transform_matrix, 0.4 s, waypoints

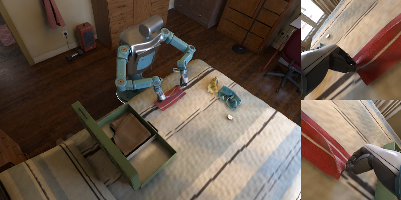R 572 -172 82, -25 -1 -97, 97 6 -26, 0, tips 16 44 123, 22 55 124, 5 46 125. L 566 128 82, -16 0 -99, -99 0 16, 0, tips 13 -38 126, 22 -53 126, 3 -52 126. Base. Camera 1247 -972 1409, -43 44 -79, 64 76 7
right matrix: -0.058 0.965 -0.255 0.572 0.998 0.056 -0.014 -0.172 0.001 -0.255 -0.967 0.082; gripper: 0.000; thumb: 0.016 0.044 0.123; index: 0.022 0.055 0.124; middle: 0.005 0.046 0.125
left matrix: -0.003 -0.988 -0.156 0.566 -1.000 0.003 0.000 0.128 0.000 0.156 -0.988 0.082; gripper: 0.000; thumb: 0.013 -0.038 0.126; index: 0.022 -0.053 0.126; middle: 0.003 -0.052 0.126
base: 0.000 0.000 0.000

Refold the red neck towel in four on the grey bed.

right matrix: -0.041 0.954 -0.296 0.596 0.999 0.039 -0.013 -0.171 0.000 -0.297 -0.955 0.058; thumb: 0.017 0.056 0.118; index: 0.021 0.048 0.121; middle: 0.005 0.041 0.122
left matrix: 0.011 -0.985 -0.174 0.591 -1.000 -0.012 0.003 0.130 -0.005 0.174 -0.985 0.058; thumb: 0.016 -0.053 0.122; index: 0.021 -0.046 0.124; middle: 0.004 -0.046 0.124
base: 0.000 0.000 0.001
